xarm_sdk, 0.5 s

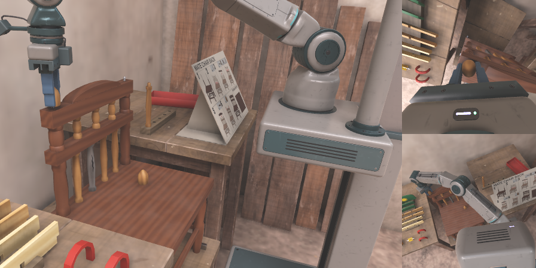R 612 401 1025, 0 0 -100, 41 -91 0, 30. Base. Camera 109 996 1255, 24 -90 -38, -96 -29 8
arm.set_servo_cartesian([611.7, 400.8, 1024.7, 179.9, -0.1, 24.0])
arm.set_gripper_position(235)
base.move(0.0, 0.0, 0.0)

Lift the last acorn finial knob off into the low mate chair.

arm.set_servo_cartesian([608.2, 399.1, 1043.3, 179.9, 0.0, 22.1])
arm.set_gripper_position(173)
